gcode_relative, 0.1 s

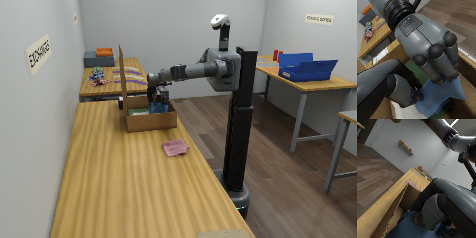R 424 -100 141, -6 40 -92, -14 91 40, 2, tips 13 32 123, 24 48 124, 6 53 126, -13 49 121. L 513 -88 141, -4 22 -98, -16 96 22, 4, tips 17 -35 124, 24 -55 125, 6 -55 125, -13 -48 121. Base. Camera 544 1791 860, -10 -91 -41, -99 11 1

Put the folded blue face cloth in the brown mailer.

T1 G91 G1 X1.3 Y-6.5 Z-2.6 A0.4 B0.3 C0.0 S0.0
T2 G91 G1 X1.1 Y-6.5 Z-2.9 A0.0 B0.0 C0.0 S0.0
